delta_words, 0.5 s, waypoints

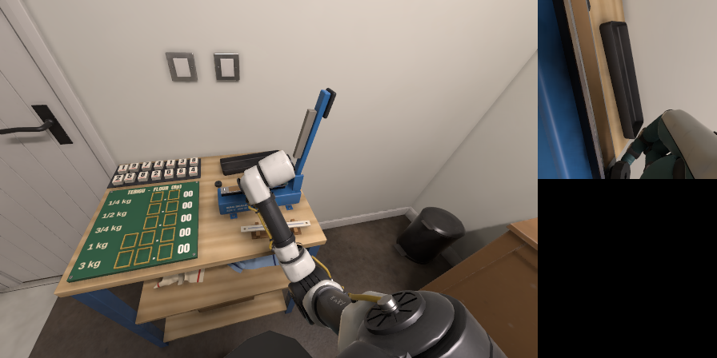R 69 456 512, 51 79 34, -56 0 83, 11, tips 16 29 124, 15 64 125, 7 45 63, -10 42 56, -22 42 51. Base. Head -35 37. Camera 555, 4 67 75, 100 -5 0

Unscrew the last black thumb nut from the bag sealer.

R right 1 tipaway 0 open 5t500495500i500505500m500500500r500500500l501500501 B500500500
